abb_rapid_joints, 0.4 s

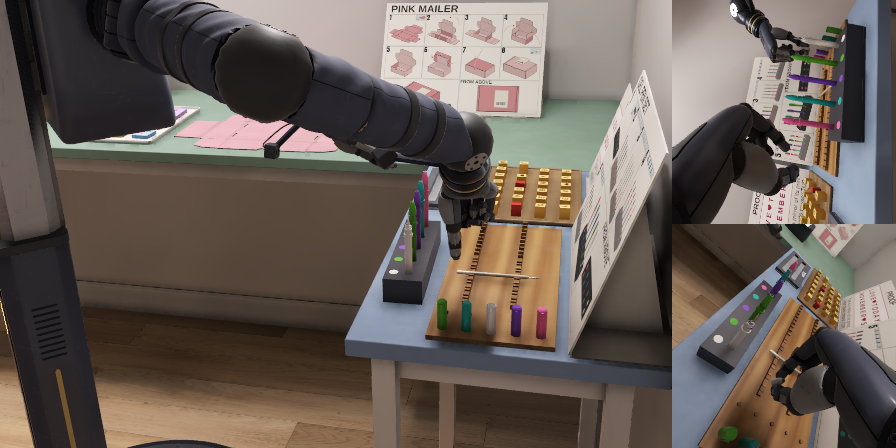R joints 76 89 -102 103 119 -38 -60, 423 -406 105, 2 2 -100, 62 78 2, 0, tips 15 36 124, 16 56 126, 7 45 63, -10 42 56, -22 41 51. L joints 53 29 -87 108 0 -22 13, 486 -99 130, 68 -36 -64, 13 92 -37, 9, tips 15 -30 124, 15 -63 125, 6 -44 74, -10 -40 66, -21 -39 60. Torso joints 741. Base. Camera -205 -1308 615, 40 83 -39, 89 -45 -5
T_ROB_R: MoveAbsJ [75.7,89.4,-101.8,103.4,119.4,-37.7,-59.6], vmax, fine, tool0;
T_ROB_R: g_MoveTo 0.0;
T_ROB_R: Set_thumb [14.9,35.9,124.0];
T_ROB_R: Set_index [15.9,56.3,125.7];
T_ROB_R: Set_middle [6.5,44.9,62.9];
T_ROB_R: Set_ring [-10.0,42.2,56.2];
T_ROB_R: Set_little [-21.6,41.5,51.1];
T_ROB_L: MoveAbsJ [52.7,29.4,-87.1,108.3,0.1,-21.7,13.3], vmax, fine, tool0;
T_ROB_L: g_MoveTo 9.0;
T_ROB_L: Set_thumb [14.8,-29.7,124.5];
T_ROB_L: Set_index [15.4,-63.3,125.1];
T_ROB_L: Set_middle [6.3,-44.1,74.4];
T_ROB_L: Set_ring [-9.8,-40.0,65.9];
T_ROB_L: Set_little [-21.4,-39.0,59.8];
Set_torso [741.3];
Set_base [0.0,0.0,0.0];

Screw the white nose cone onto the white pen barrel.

T_ROB_R: MoveAbsJ [82.1,80.7,-100.2,96.4,127.8,-68.2,-90.8], vmax, fine, tool0;
T_ROB_R: Set_thumb [16.4,43.6,122.0];
T_ROB_R: Set_index [16.8,48.3,123.0];
T_ROB_R: Set_ring [-10.2,42.4,55.9];
T_ROB_R: Set_little [-21.2,41.5,51.1];
T_ROB_L: MoveAbsJ [52.5,29.4,-87.1,108.1,0.0,-21.5,13.3], vmax, fine, tool0;
T_ROB_L: Set_thumb [14.8,-29.5,124.3];
T_ROB_L: Set_index [15.3,-63.8,125.2];
T_ROB_L: Set_middle [6.2,-44.0,74.3];
T_ROB_L: Set_ring [-9.9,-40.1,65.3];
T_ROB_L: Set_little [-20.9,-39.0,59.0];
Set_torso [742.7];
